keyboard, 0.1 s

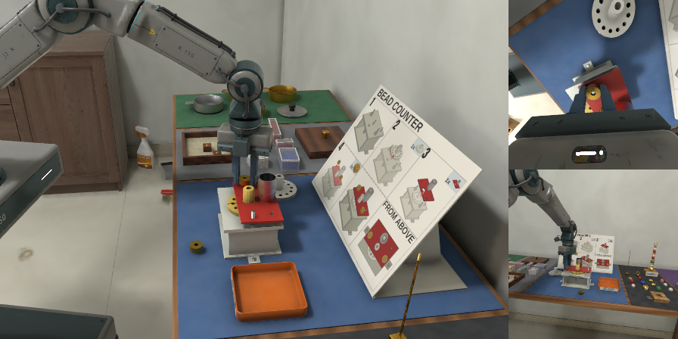R -10 531 905, 0 100 0, 98 0 -22, 25. Camera 636, 1 49 87, 100 -2 0

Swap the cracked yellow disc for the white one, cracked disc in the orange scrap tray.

> q12 x11
